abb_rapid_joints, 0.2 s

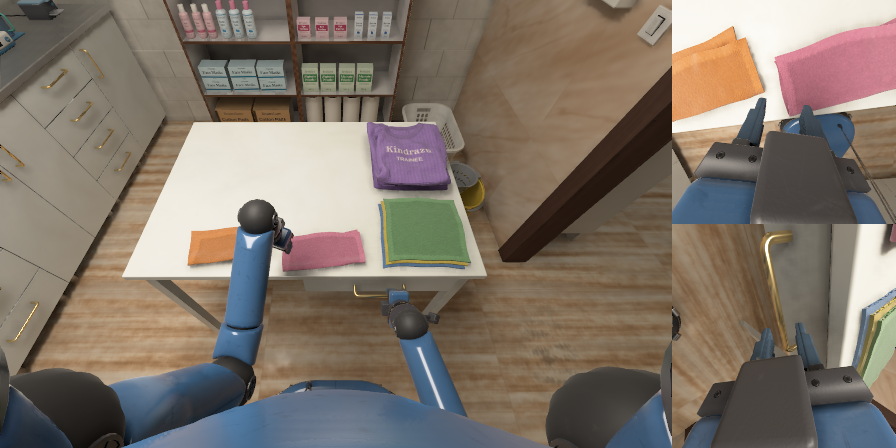R joints -13 -23 109 -10 -51 -74, 412 -169 744, 59 0 -81, 81 0 59, 33. L joints -9 7 116 -3 -107 -12, 506 159 903, 28 0 -96, -33 -94 -10, 49. Torso joints 667. Base. Head 0 55. Camera 102 0 1582, 57 0 -82, 0 -100 0
T_ROB_R: MoveAbsJ [-12.8,-23.2,109.2,-9.5,-50.9,-73.7], vmax, fine, tool0;
T_ROB_R: g_MoveTo 32.9;
T_ROB_L: MoveAbsJ [-8.9,7.3,115.7,-2.7,-107.1,-12.2], vmax, fine, tool0;
T_ROB_L: g_MoveTo 49.3;
Set_torso [667.1];
Set_base [0.0,0.0,0.0];
Set_head [-0.1,55.0];

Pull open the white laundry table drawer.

T_ROB_R: MoveAbsJ [-12.4,-21.6,106.0,-9.4,-49.1,-73.9], vmax, fine, tool0;
